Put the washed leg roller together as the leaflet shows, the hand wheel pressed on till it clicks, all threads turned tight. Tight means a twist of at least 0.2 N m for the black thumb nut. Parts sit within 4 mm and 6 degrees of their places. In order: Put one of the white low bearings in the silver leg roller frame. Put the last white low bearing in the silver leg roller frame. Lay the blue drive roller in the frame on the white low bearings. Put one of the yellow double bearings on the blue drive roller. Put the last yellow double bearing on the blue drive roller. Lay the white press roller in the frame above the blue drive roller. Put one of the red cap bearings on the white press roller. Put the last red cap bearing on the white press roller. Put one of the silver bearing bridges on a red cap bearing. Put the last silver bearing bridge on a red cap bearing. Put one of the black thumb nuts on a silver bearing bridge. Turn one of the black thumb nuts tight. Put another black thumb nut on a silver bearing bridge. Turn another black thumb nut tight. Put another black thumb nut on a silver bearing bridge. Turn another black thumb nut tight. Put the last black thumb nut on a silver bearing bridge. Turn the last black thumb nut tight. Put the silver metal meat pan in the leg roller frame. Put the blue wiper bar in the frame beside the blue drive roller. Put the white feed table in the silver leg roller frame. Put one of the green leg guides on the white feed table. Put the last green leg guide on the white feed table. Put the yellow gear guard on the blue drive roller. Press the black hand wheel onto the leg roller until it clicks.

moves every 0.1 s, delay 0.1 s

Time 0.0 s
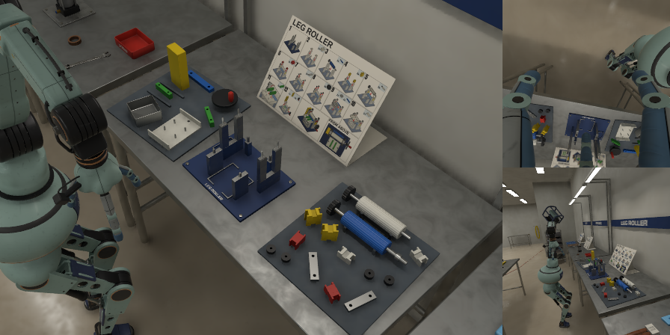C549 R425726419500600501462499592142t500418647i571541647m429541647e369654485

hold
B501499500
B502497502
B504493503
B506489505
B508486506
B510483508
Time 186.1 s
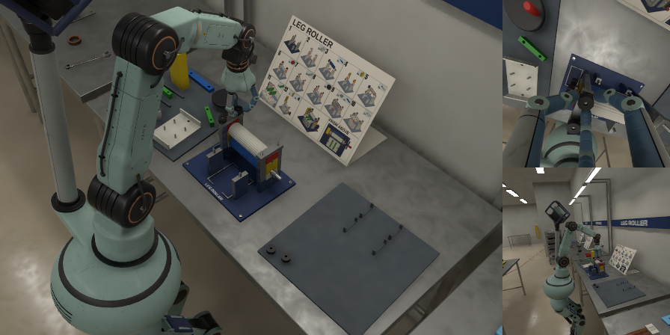C549 R492761532500600500569500428028t500479646i519511646m480511646e448658468

R500500500500445500500
R500500500500446500500
R500500500500446500500
R500500500500446500500
R500500500500445500500
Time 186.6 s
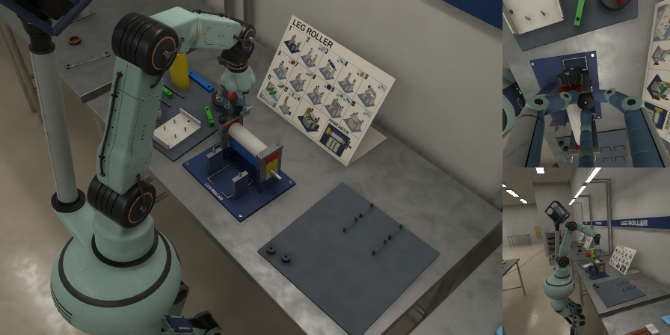C549 R492761532500600500597500523028t500478646i519511646m480511646e448658468

R500500500499445499500
R500500500499446499500
R500500500500445500500
R500500500500445500500
R500500500499446500500
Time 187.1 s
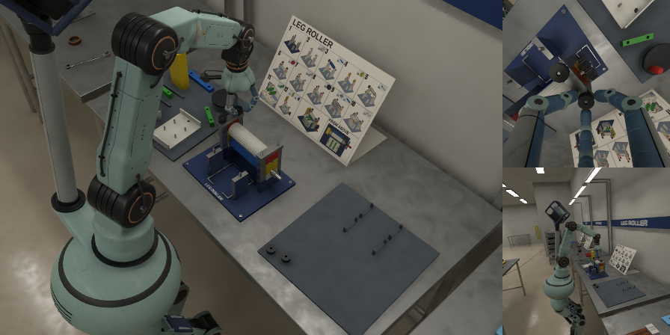C549 R492761532500600500529500596028t500478646i519511646m480511646e448658468

R500500500499446500500
R500500500500446500500
R500500500500446500500
R500500500500445500500
R500500500500450500500t500504500i496498500m504498500
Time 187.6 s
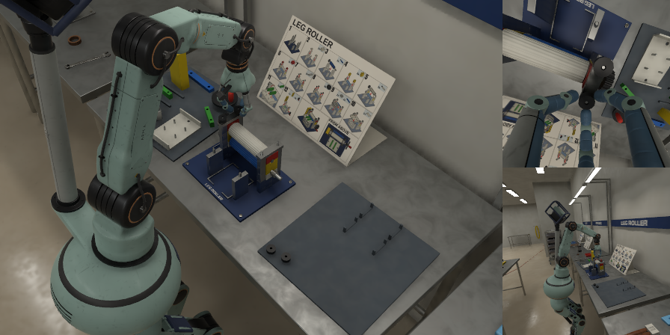C549 R492761532500600500432500574028t500478646i519511646m480511646e448658468

R500500500500468499500
R500500500500488499500t500504501i496498500m504498500
Rt500504501i501500500m504498500
Rt500501499i497497498m504499498
Rt500504497i492495496m508496496
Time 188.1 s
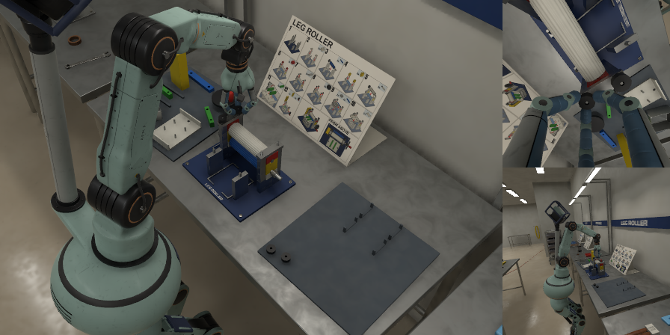C549 R492760532500600500409500542022t500482647i517510647m484509647e448658468

Rt500505497i491494496
hold
R500500500i493495497
Rt500504498
R499500500
Rt500505498m508497497
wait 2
R500500499500523501500t500509496i488493494m513495494
R500500499500546501500t500513494i483490491m517492491
R500500500500553500500t500514493i482490490m518491489
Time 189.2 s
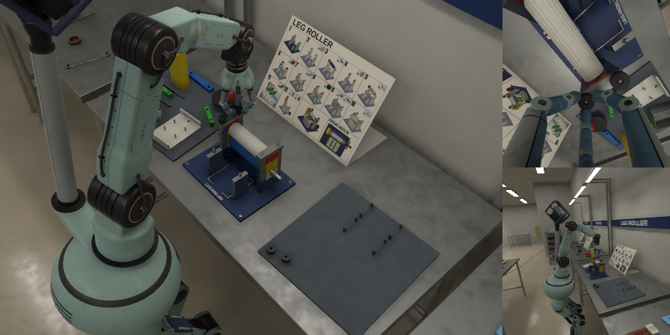C549 R492761532500600500422500562020t500482646i516509646m485508646e448658468

R499500500500554500500t500516492i479489487m520489487
R499500500500555500500t500517491i477488486m522488486
R499500500500554500500t500518490i476487485m523488485
R499500500500554500500
R499500500501554500500
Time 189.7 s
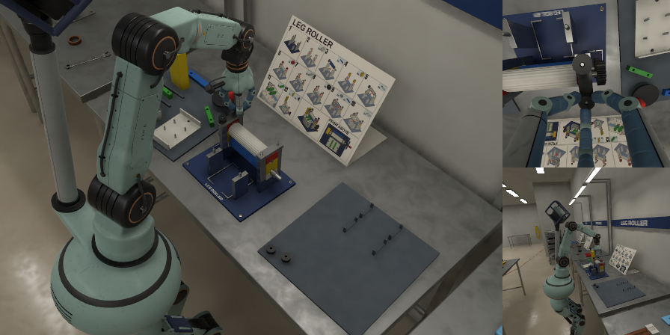C549 R492761532500600499513500599018t500483645i515509646m485507646e448658468

R499500500501554500500
R499500501500554501500
R500500501500553501500
R500500501500553500500
R500500501500543500500
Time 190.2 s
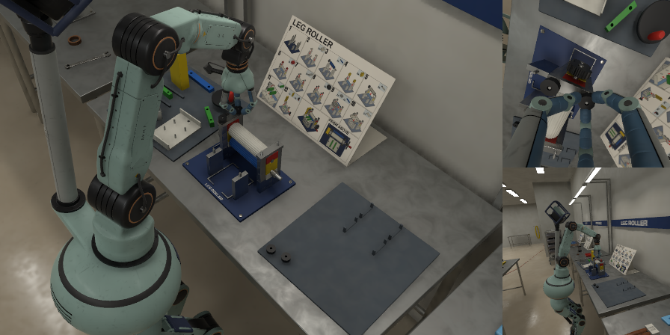C549 R492761532499600499591501541018t500483645i516509646m485508646e448658468

R500500501501532500500
R500500501501526500500
R500500501500525500500
R500500501500526500500
R501500501500525500500
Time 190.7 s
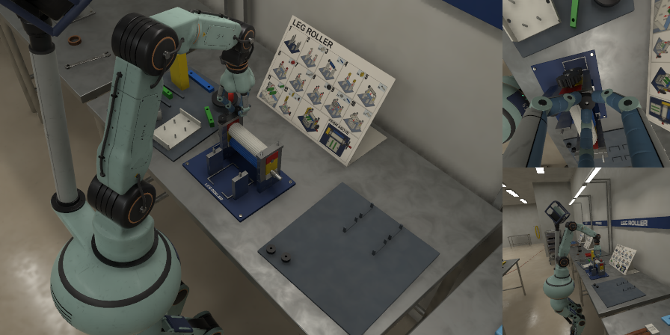C549 R491761532499600500599501483018t500483645i516508646m486509646e448658468

R501499501500525500500
R501499501500526500500i474489485m521486486
R501500501500526500500
R501500501500524500500
R501500501500518500500i473490484m520485486
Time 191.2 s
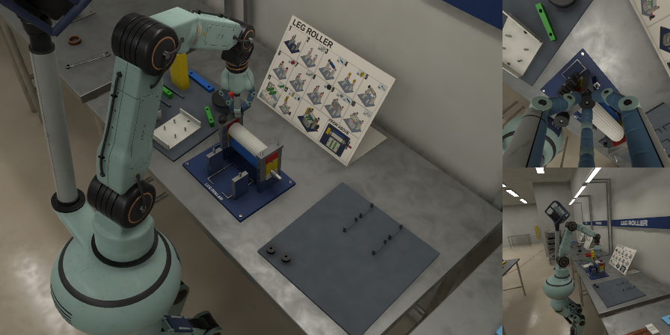C549 R491761532499600500580501439018t500483645i517508646m487509645e448658468

R501500501500512500500
R501500501500509500500
R502500501500509500500
R502500501500509500500i472492484m519483486
R502500500500508500500
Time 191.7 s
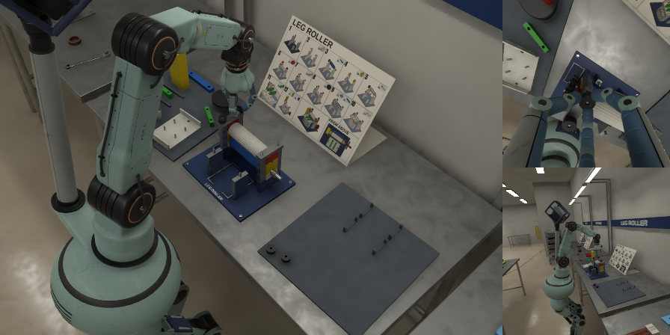C549 R491761532499600500564501424018t500483645i517507646m487510645e448658468

R502500500500508500500
R501500500500509500500t501518491i471494484m518481486
R501500500500509500500
R501499500500509500500t501518490i471496484m518479485
R501500500500509500500
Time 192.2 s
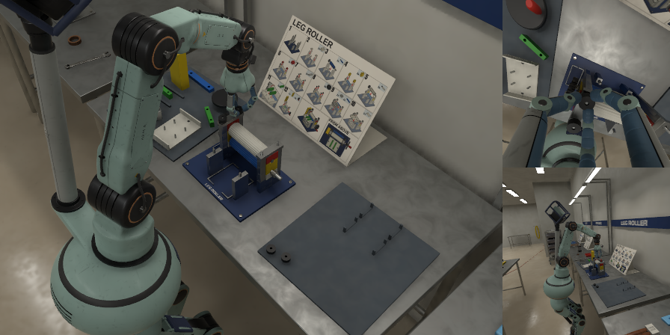C549 R492761532499600500552500414018t500483645i517505646m487511646e448658468

R500500500500510500500
R500499500500516500500t501517491i471498485m517477485
R500500499500521500500
R500500500500495500500t501517490i470499484m517476484
Rt501517490i470500484m516475484
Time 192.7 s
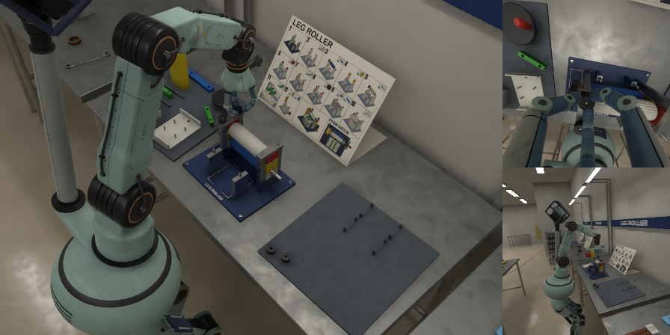C549 R492761532499600500532500405018t500483645i516505646m487511646e448658468

Rt501517491
hold
hold
R499500499500516500500
R499500499500529500500t501517491i472499485
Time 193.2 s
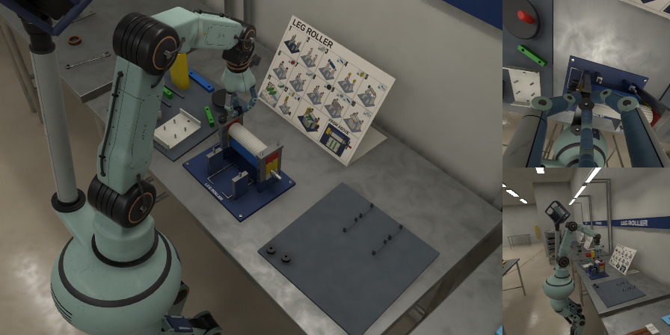C549 R492761533499600500534500406018t500484645i515507645m485510646e448658468

R499500500500521500500
R499500500500508500500t501517491i471501485m518475484
hold
Rt501517491i470502484m517474483
Rt501513493i477498488m516481487
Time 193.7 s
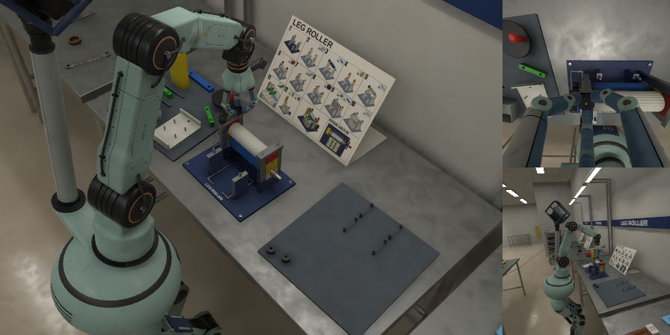C549 R492761533499600500517500401018t500484645i515506645m485511646e448658468

Rt500504498i492499497m505493497
Rt500499500i501501500m499500500
Rt500497500i502503500m497501500
Rt500496500i502503500m496501500
hold
Rt500499500i501502500
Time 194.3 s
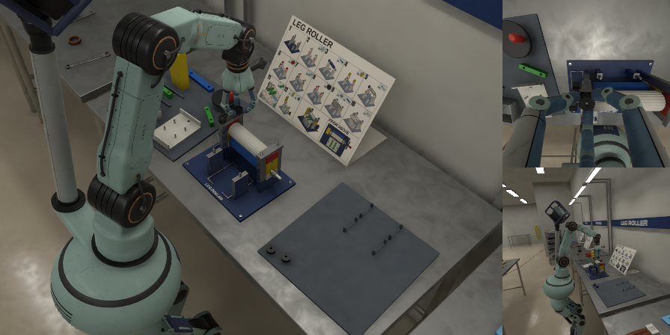C549 R492761533499600500516500401026t500479645i519507646m483513646e448658468

Rm499500500
R500498500
R500489499t500499500i501502500m498500500
R501480496500499500500t500495501i503504500m496501500
R505478486500494500500m496501500
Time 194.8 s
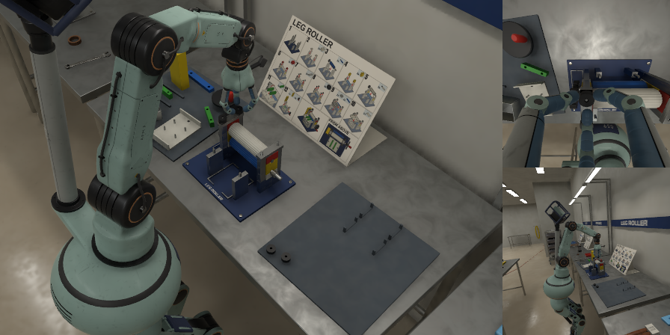C549 R492756532499600500517500401030t500477645i521511646m480513646e447657466

R509481473500488500500t500496501i503503501
R514488458500481500500
R518494447500476500500m499500500
R519500442499474500500
R519505441499474499500
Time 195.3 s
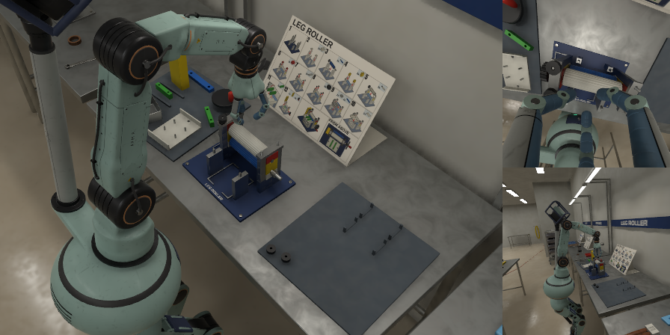C549 R500751508499600501551501414037t500474646i523513647m477514646e440653454

R519508442499474499500
R518510443499474500500
R518513441499474500500
R518516442498475499500
R517518444498476499500
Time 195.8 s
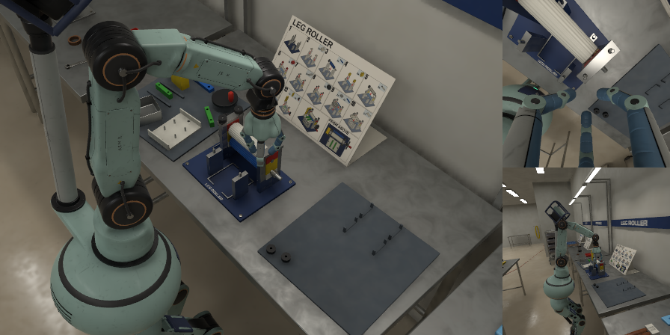C549 R509757476499600501585501448037t500474646i523513647m477514646e437652451

R517520444499476499500
R517522444499476499500
R516525445499476500500
R515529448498477500500
R514534450498478499500
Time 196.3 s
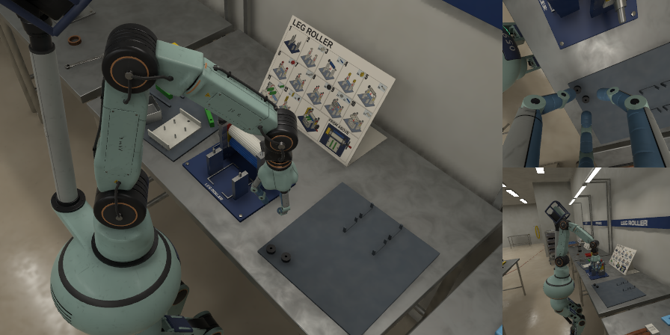C549 R518769446499600501600501490037t500474646i523513647m477514646e448654450

R511540458499481499500
R509542467499486499500
R506535480499492500500
R502526492499496500500
R500514498
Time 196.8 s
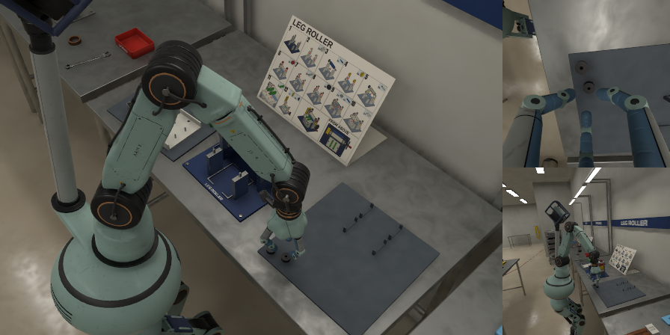C549 R521788431499600501599501513037t500474646i523513647m477514646e465660445

R500505500
hold
hold
R503507502500499499500
R504514504
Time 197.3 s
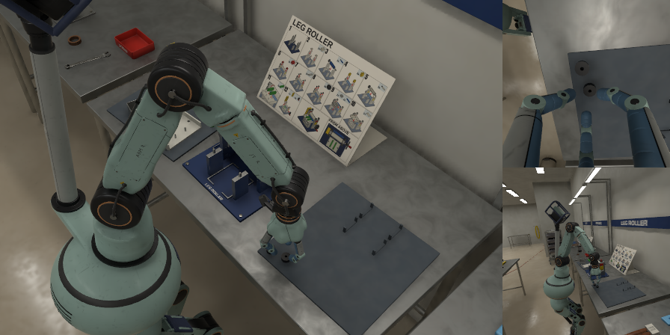C549 R522791431500600500599500514037t500474646i523513647m477514646e467661445

R503518503
R502518501
R500515500
R499510500
R500505500
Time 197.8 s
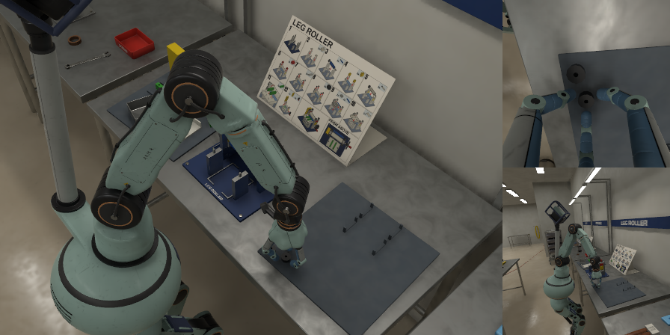C549 R522799432500600500599500514037t500474646i523513647m477514646e474665445

hold
hold
Rt500506500i495497500m505497500
Rt500503500i498499500m501499500
Rt500504499i493496498m506496498
Rt500505500i495497500m504498500
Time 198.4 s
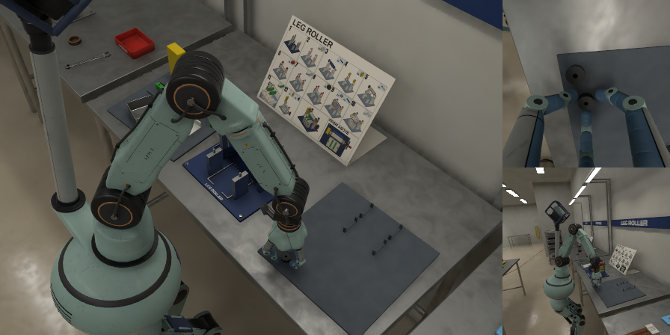C549 R523800432500600500599500514031t500477646i521512647m479512646e474665445

Rt500504500
Rt500504501i497498501m502499501
Rt500499500i500501500m503498500
Rt500501500i498499499m501499500
Rt500504498i494496497m504497498
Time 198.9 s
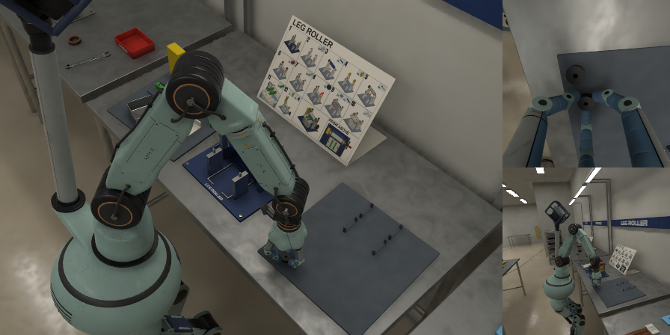C549 R523799432500600500599500514023t500480647i517510647m483510647e474665445

Rt500508497i491494496m507496496
Rt500507497
hold
hold
R499487502499497500500
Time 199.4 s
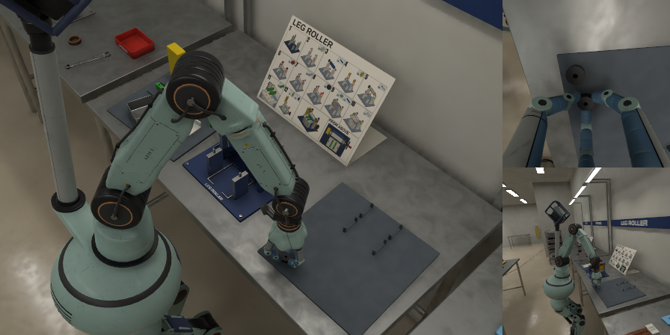C549 R523800432500600500599500514020t500482646i515509646m484509646e474665445

R498474505499492500500
R496469512500482500500
R495468518500472500500
R495471521500466500500
R494474523500464501500t500508497i491494496m507495497
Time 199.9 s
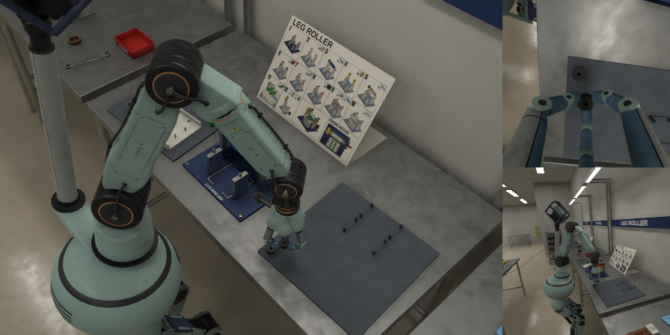C549 R521785438501600500589499546020t500482646i515509646m484509646e460658449

R494476524500463501500t500508496i490493495m509494496
R494478523500463501500t500509496
R494480524500462501500
R494481524500463500500
R494482523500463500500
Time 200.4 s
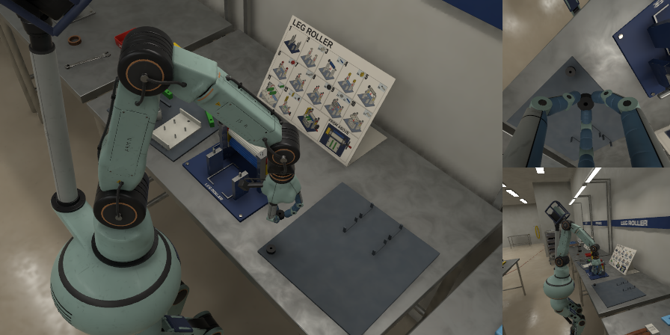C549 R518773452500600500536500593020t500482646i515509646m484509646e448655451

R493482523500463501500
R494483524500463501500
R494484524500462500500
R494485523500463500500
R494485523500463501500
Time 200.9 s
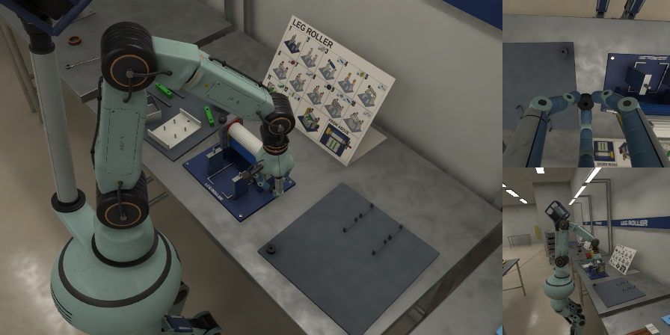C549 R514763465501600499466501594020t500482646i515509646m484509646e441653451

R494486523500463501500
R494486524501463500500
R493487524501463500500
R493488523500463501500
R494489523500463501500i491492494
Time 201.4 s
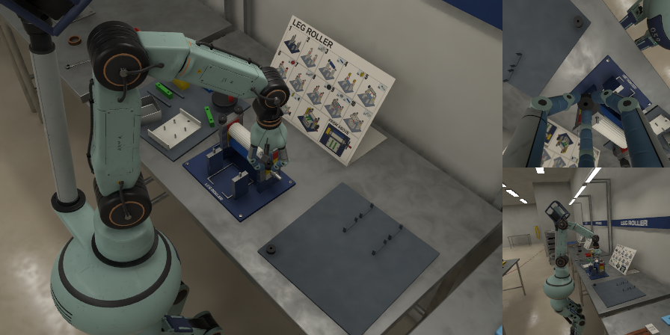C549 R511756478501600500413501549020t500482646i515509646m484509646e438652451

R495491523500463500500
R494493522500465500500
R494496520500469500500
R496502514500478501500
R499506508501487501500
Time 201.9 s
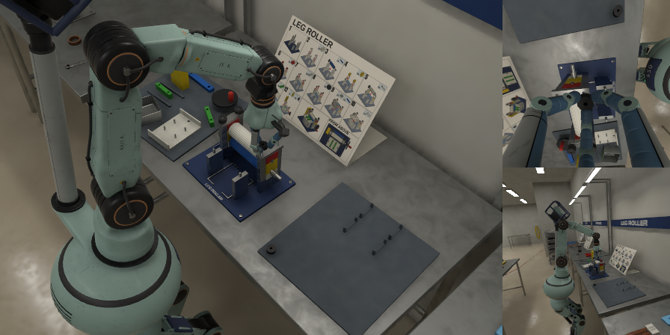C549 R508752490501600499401501487020t500482646i515508646m484509646e438653452

R500505503501494500500t500507497i492494496m507495496
Rt500506497i494495497m505496497
hold
hold
hold
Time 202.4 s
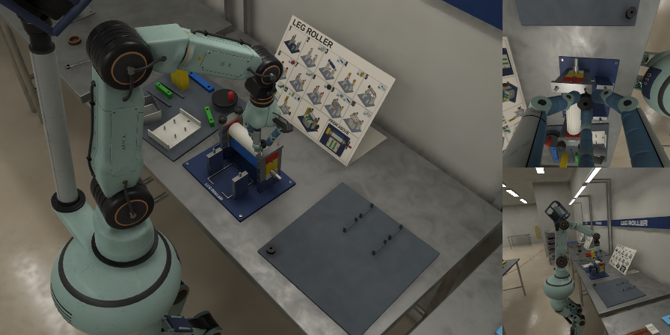C549 R507754491500600500402500478020t500481646i515508646m484509646e439653452

R500502500500498500500
R500505499500495500500
R500506499500494500500
R500505499500495500500
R500505500500497500500
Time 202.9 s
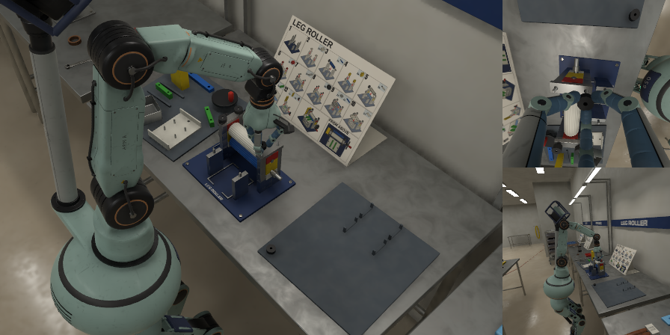C549 R507755490500600500404500472020t500481646i515508646m484509646e439653452

R500506500500498500500
R500506500
R500506500
R500506500
R500505500
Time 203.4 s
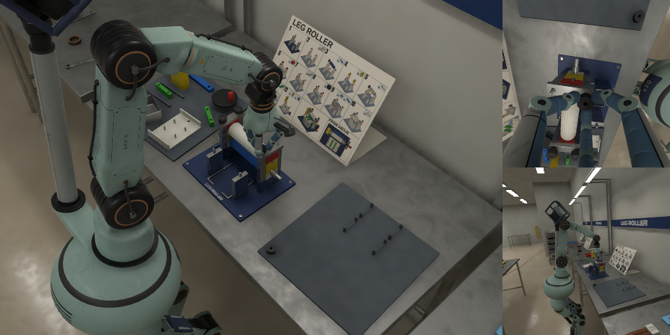C549 R507759490500600500405500469020t500481646i515508646m484509646e441653453

R500505500
R500505500
R500503500
R500499500t500508497i493494496m505495497
Ri493494497
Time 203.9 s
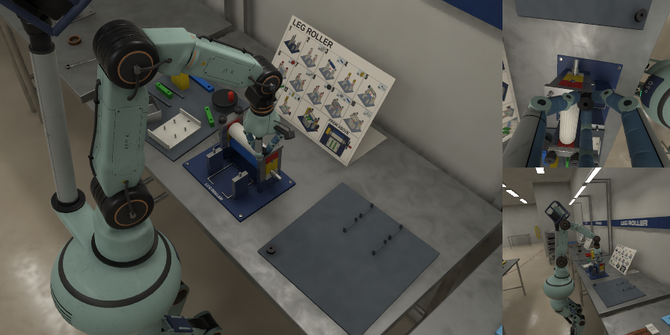C549 R507760490500600500405500469020t500481646i516508646m484509645e441653453

hold
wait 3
R500500501501525500500t500507497i494495497m504496498
R501501502501550501500
R501501501500558501500i493495497m504495498
R501500501500558500500t500508497i491494496m505493497
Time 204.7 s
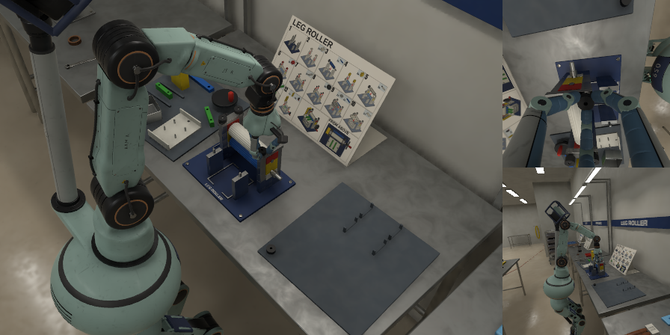C549 R508760490500600500401500517020t500482646i516508646m485510645e442653454

R500500501500558500500t500509496i490493495m507492496
R500501501501559500500
R501501500501559500500
R501500500500560500500
R500501500500558501500
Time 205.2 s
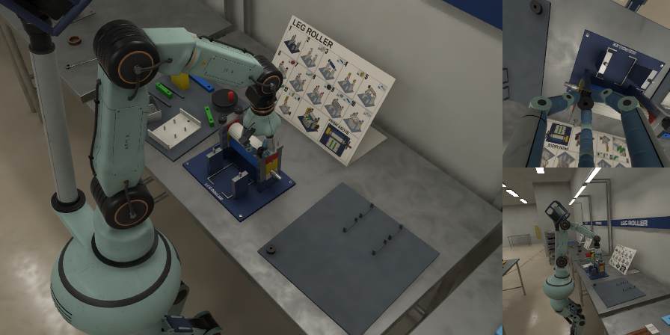C549 R508760491500600500472500596020t500482646i516508646m485509646e442653454

R500501500500558500500
R500500500500559500500
R500500500501558500500
R500501500501559500500
R500501500500558500500
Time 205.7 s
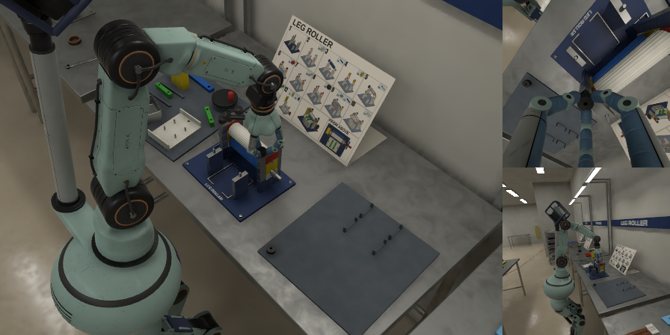C549 R508760491500600500574500568020t500482646i516508646m485509646e442653454

R499501500500559501500
R499501500501559500500
R499500500500559500500
R499500500500558500500
R499501501500558500500
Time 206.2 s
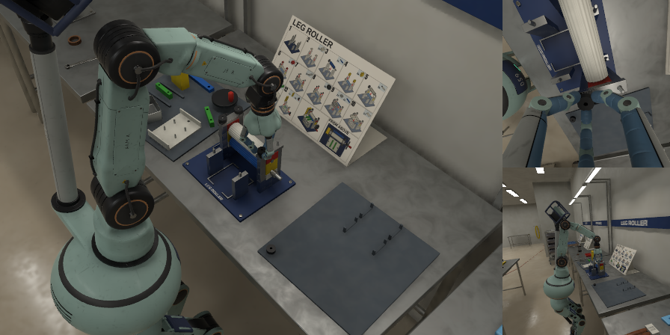C549 R508760491500600500593500464020t500482646i516508646m484509646e442654454

R499501501501559500500
R499501501501558500500
R499500501500559500500
R500501501500559501500
R500501501500558500500i490493495m506491496
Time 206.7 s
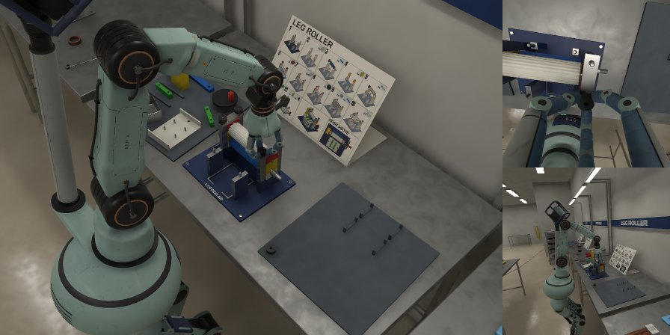C549 R508760490500600500509500400020t500482646i516508646m485510646e442654454

R500500501500559500500
R500501501501554500500t500507497i492495496m505493497
R500501501500534500500t500502499i497498499m502498499
R500500502500507500500t500499500i501500500m499501500
R500501502500477500500t500497500i503501500m497502500
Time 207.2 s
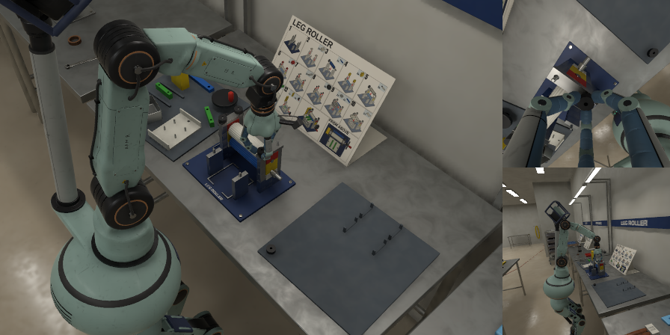C549 R508760490500600500431500428021t500481646i516509647m484510646e442654454

R500501501500453500500
R500501500500443500500m499500500
R500500500500441500500
R500500500500441500500i501501500
R500500500500441500500m499500500
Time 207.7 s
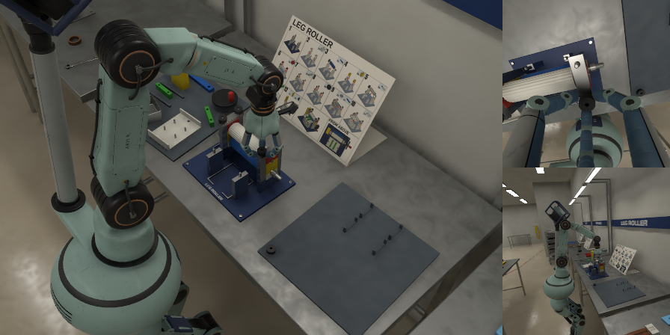C549 R508760491500600500515500401026t500479646i519510647m482511646e442654454

R500500500500441500500t500499500
R500500500500442500500m499500501
R500500500500443500500
R500500500500441500500
R500500500500442500500i500501500
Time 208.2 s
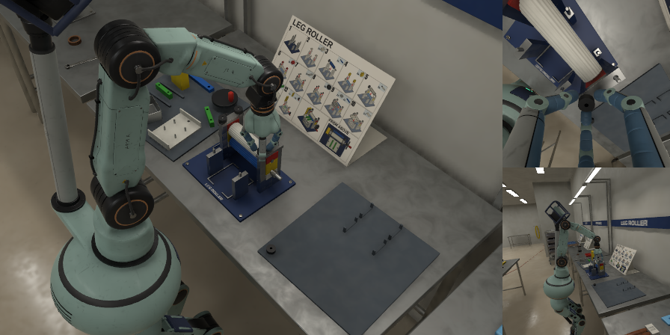C549 R508760491500600500595500469028t500478646i519511647m481511647e442654454

R500500500500441500500
R500500500500442500500
R500500500500441500500t500499501
R500500500500441500500
R500500500499442500500
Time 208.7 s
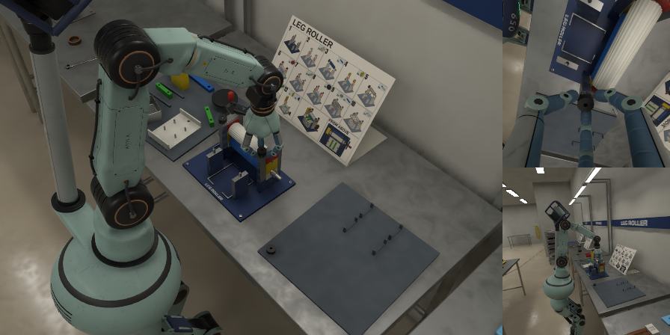C549 R508760491500600501569500572029t500477647i519512647m481511647e442654454

R500500500499442499500
R500500500500442500500
R500500500500441500500
R500500500500442500500
R500500500500441500500
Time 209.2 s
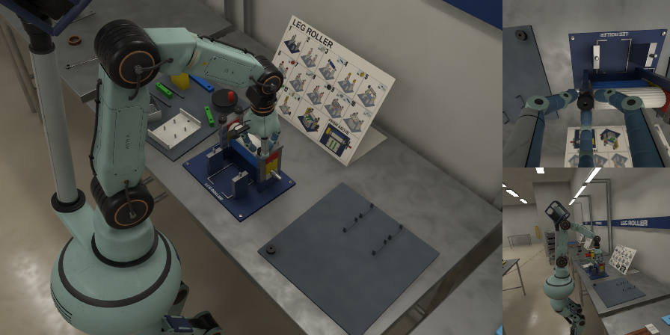C549 R508760491500600500466500594029t500477647i519512647m481511647e442654454

R500500500500442500500
R500500500500441499500
R500500500500442499500
R500500500499443500500
R500500500499446500500t500506500i496497500m505497500
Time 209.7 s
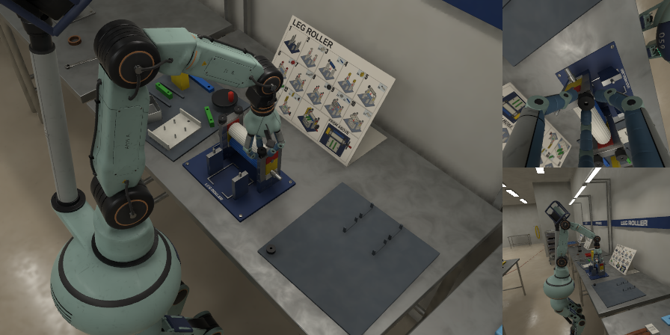C549 R508760491500600500401500510029t500477647i519512647m481511647e442654454

R500500500500466500500
Rt500506500i496497500m505497500
R500500500500498500500t500503498i497498498m503499498
Rt500506497i493495496m507497496
Rt500506496i492495495m507496495
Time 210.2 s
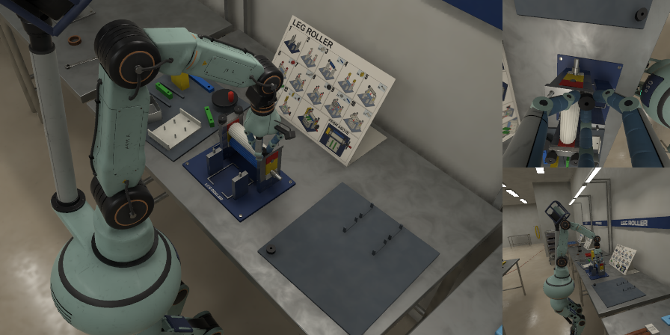C549 R508760491500600500405500469022t500481647i517511647m484509647e442654454

Rt500506497m507496496
R500499500500504500500m506497497
R500499500501525500500i493495497
R500499500501547500500
R500499500500557500500
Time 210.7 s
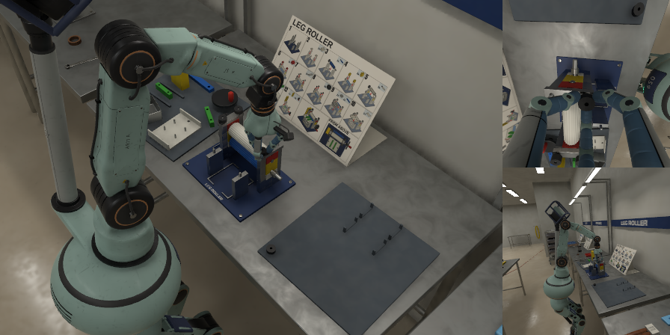C549 R508761491500600501400500494021t500481646i517509646m485509646e442654454

R500499500500559500500t500507497i490495496m507495496
R500499500500559500500t500508497i489495495m508494496
R500499500500559500500m509493495
R500499500501559500500
R499499500501559500500
